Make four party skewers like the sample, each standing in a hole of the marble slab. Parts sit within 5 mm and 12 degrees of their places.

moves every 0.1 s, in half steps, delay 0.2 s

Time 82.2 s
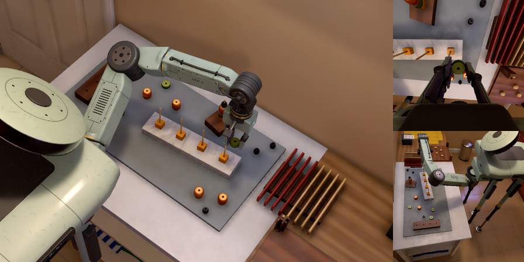C555 R551862495500600500586500449029e470822530

R491494515
R496498507
hold
hold
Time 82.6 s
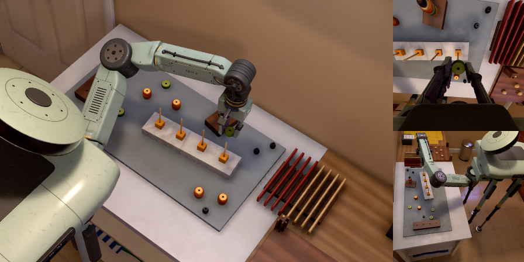C555 R548859499500600500586500449029e467822530

hold
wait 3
R497518495
R495534493
R495542495
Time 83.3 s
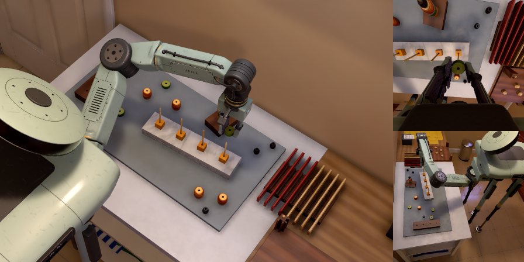C555 R548861499500600501586500449029e467822531

R497540495
R498536498
R500534500e497512505
R498540500e495514507
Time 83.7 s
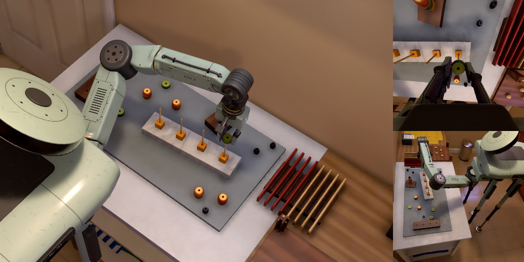C555 R548869498500600501586500449029e467826533

R500548500e496520509
R500560500e498526510
R500566498e498528510
R498556500
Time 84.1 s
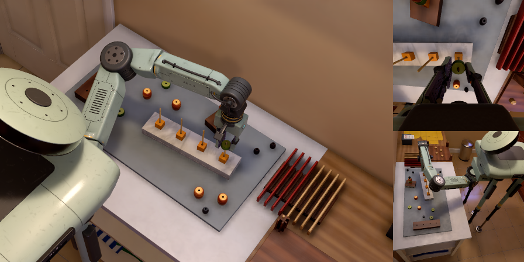C555 R548880498500600500586500449029e466831534

R500542500
R500526500
R500514500498500500511
R500506500
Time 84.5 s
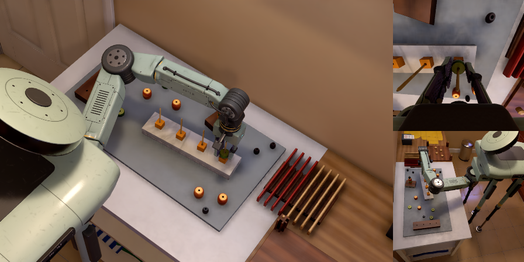C555 R547889497500600500586500449029e466835536

R500502500500500500500
hold
hold
hold
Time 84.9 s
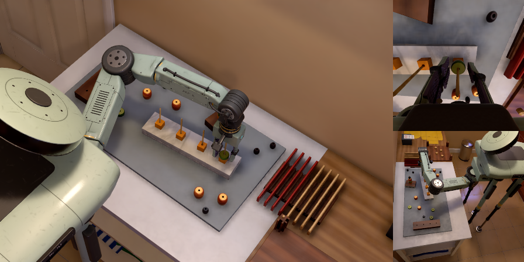C555 R547890497500600500586500449040e466836536

hold
R500482500
R500462500
R500436500
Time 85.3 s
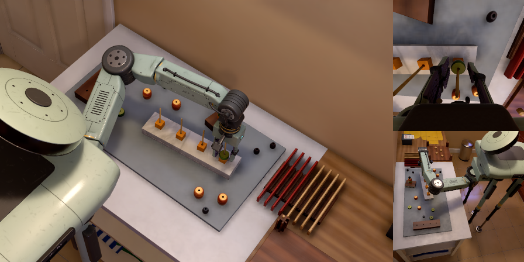C555 R547889498500600500586500449040e466835536

R500420500e498458487
R494406509e491452486
R485410524500500500505e482460490
R469448553
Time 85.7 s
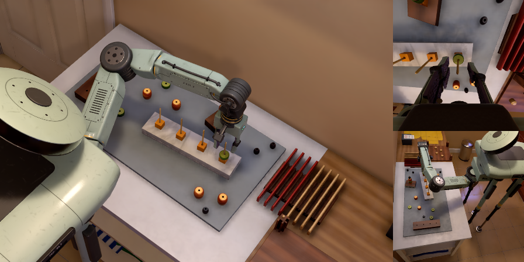C555 R547872498500600500586500449040e465827533

R453492580
R445520593
R444528595e425526518
R444534595e426526514
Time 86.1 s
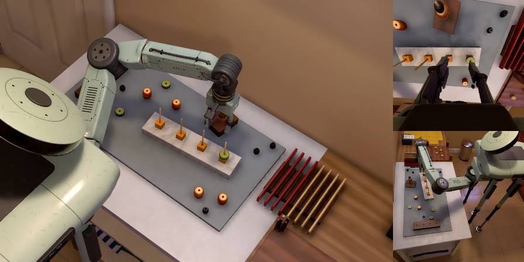C555 R538867513500600500586499449045e453829536

R445536591e435530511
R445540591e435526508
R448540589e435502497
R448542589e442500495
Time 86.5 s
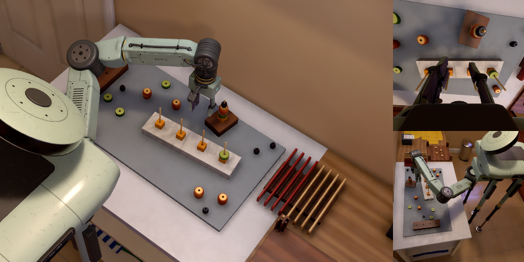C555 R526875533500600499586499449045e438835539

R446542589e447516498
R448546589e453530501
R448546588e461530500
R448546586e465530499
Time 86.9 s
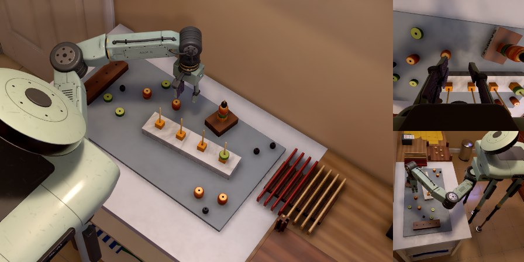C555 R514884552500600499586499449045e426838538

R448548586e468528498
R457542573
R463536562
R475524542
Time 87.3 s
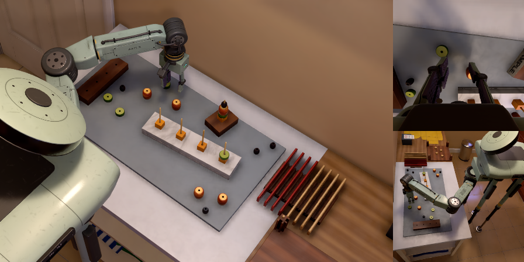C555 R503894570500600499586499449045e420844538

R487514524
R496506509
R499502504
hold
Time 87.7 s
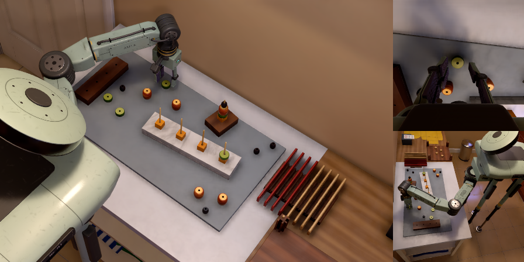C555 R499898576500600499586500449045e418847538

hold
R500514500
R500526500
R500526500
R500516500
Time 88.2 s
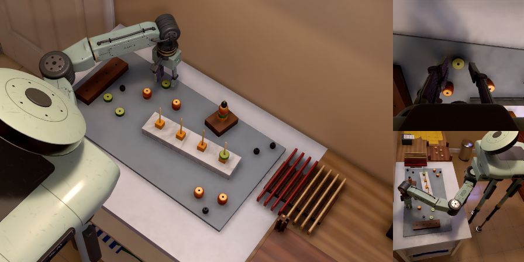C555 R499900576500600500586500449045e418848538

R500508500
hold
hold
hold
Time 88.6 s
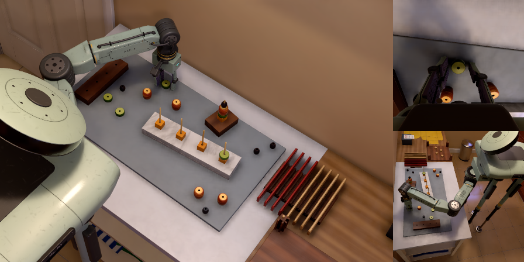C555 R499903576500600500586500449045e418850538

R500500500500500500482
hold
hold
hold
hold
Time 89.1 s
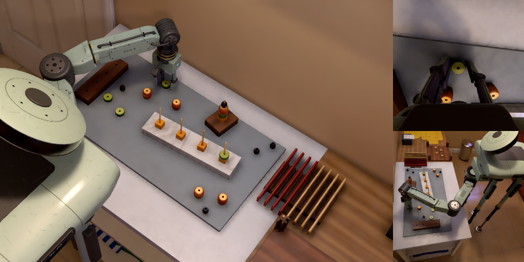C555 R499903576500600500586500449033e418850538

hold
R500494498
R500482498
R502466490e502478498
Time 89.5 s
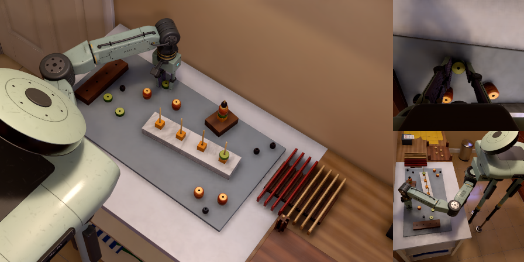C555 R499903576500600500586500449029e418850538

R505448476e501466496
R510434459e499460494
R513430444
R515430434
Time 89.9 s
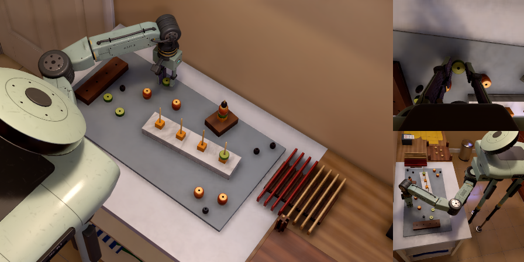C555 R501892571500600500586500449029e418843537

R518432428
R520438422e506460491
R520444420
R520446418
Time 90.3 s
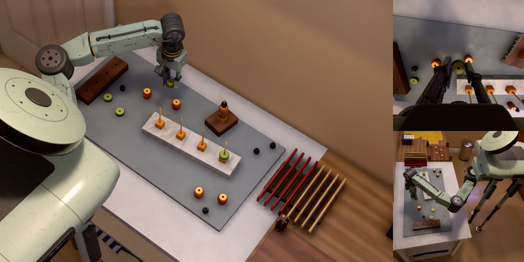C555 R505878556500600501586500449029e418835535

R520450418
R522454413
R522458411e522462492
R521466416e522462490
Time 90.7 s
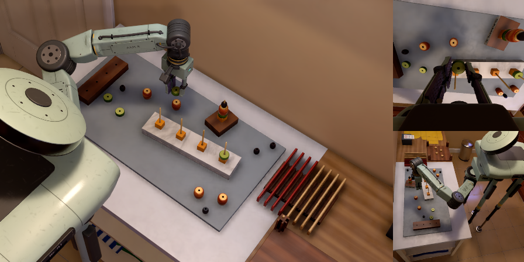C555 R509867538500600501586500449029e422828534

R519476426
R514486442
R510492461
R506498481
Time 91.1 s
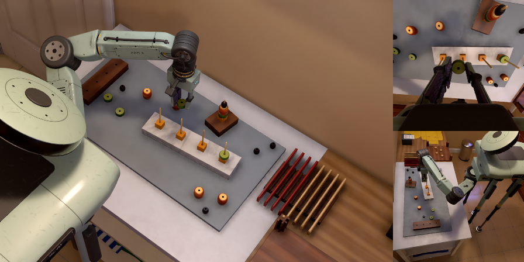C555 R513861522500600501586500449029e426822532

R504500493
hold
R500500500
hold
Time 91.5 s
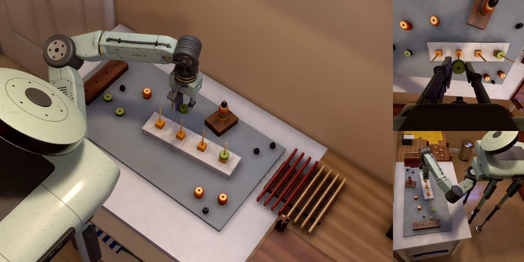C555 R514861519500600500586500449029e427821532

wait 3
R497514495
R496528491
R495534493
R495532495
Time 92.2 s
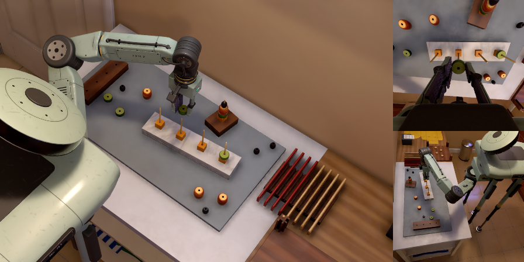C555 R513864519500600500586500449029e426823533

R498530498
R500532498
R500540500e495510503
R500550500
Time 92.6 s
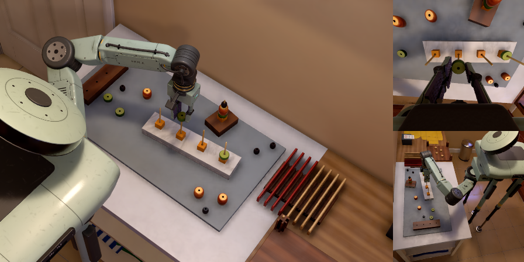C555 R513871518500600500586500449029e426826534

R500558500
R500564500
R500556500
R500542500
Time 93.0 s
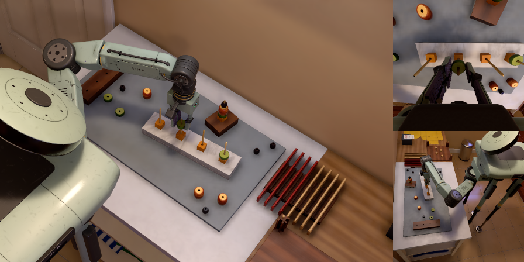C555 R513883518500600500586500449030e425831536

R500526500
R500514500500500500511
hold
hold
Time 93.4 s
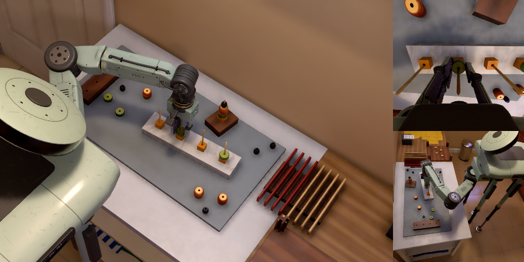C555 R513890518500600500586500449031e425834537

hold
hold
hold
R500482500
R500462500e500474492
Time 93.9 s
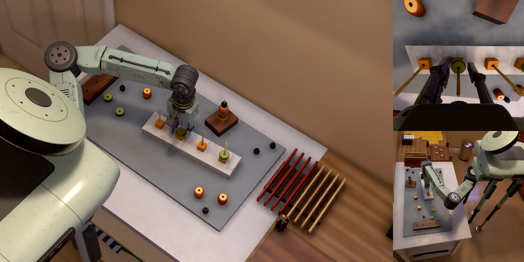C555 R513890518500600500586500449041e425834537

R500438500
R498418500
R496400501500498500500
R488400508500490500504
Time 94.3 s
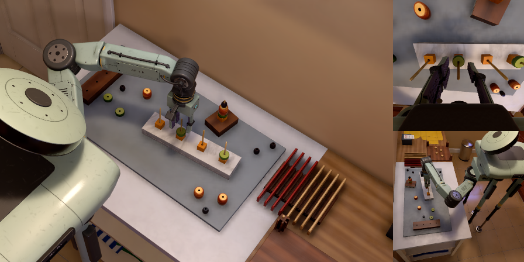C555 R513877518500600500586500449041e425828535

R458430528500470500500e458466475
R427472551500448500500e421478468
R413510560500436502500e407498467
R413532560500436502500e409510468
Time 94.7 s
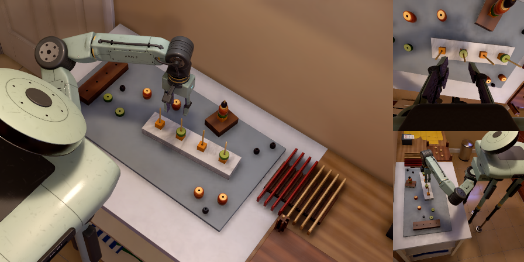C555 R504863524501600500595500468045e416822530

R415546560500438500500e413518466
R417550557500440500500e422518464
R418554555500440502500e430518464
R418556553500442502500e436518463
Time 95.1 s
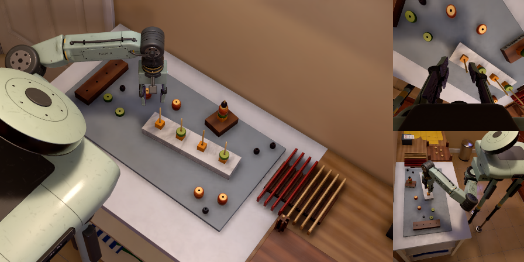C555 R486871536501600500599499515045e397825522

R422558554502444500500e442518464
R420560555502442500500e448520465
R420560555500442500500e454522466
R422560554500444500500e459522469
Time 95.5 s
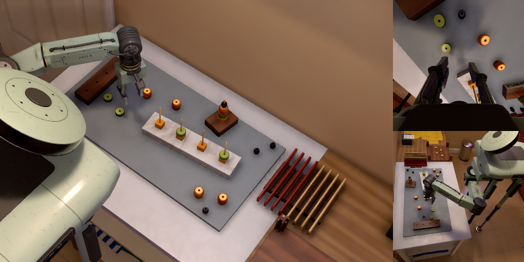C555 R468884548500600500583500555045e384829514

R434552544502452502500e470520478
R444544538502458502500e477512481
R462530525502472500500
R476518516502484500500
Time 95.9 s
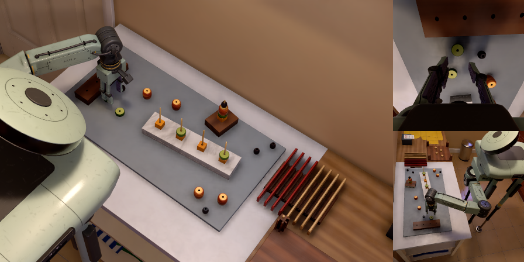C555 R453896557500600499557500582045e377834509

hold
R498502502500498500500
hold
hold
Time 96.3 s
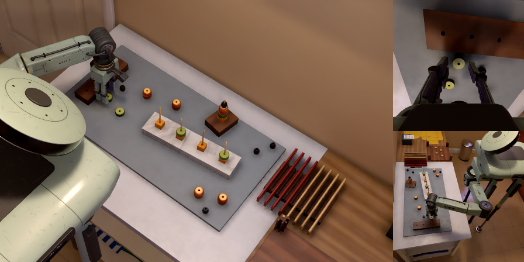C555 R450898559500600500551500586045e376835508

R504514501
R504526499
R502526498
R500516500
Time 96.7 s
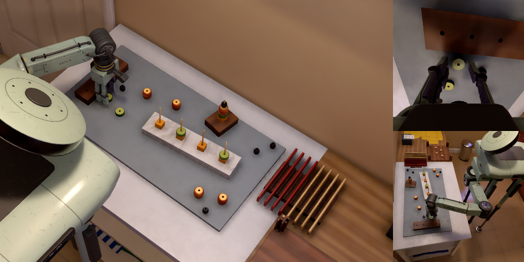C555 R451901559500600500551500586045e376836508

R500508500
hold
hold
R500500500500500500482
